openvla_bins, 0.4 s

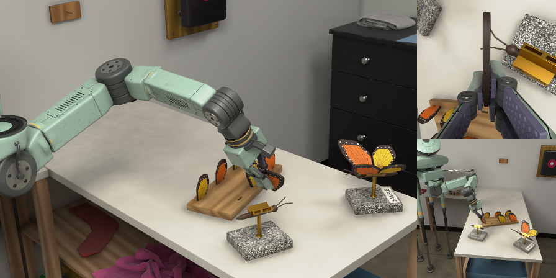R 136 97 1562, 43 67 61, -57 72 -39, 4. Camera 852, -4 -92 -39

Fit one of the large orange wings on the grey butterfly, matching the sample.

137 129 101 142 85 90 1
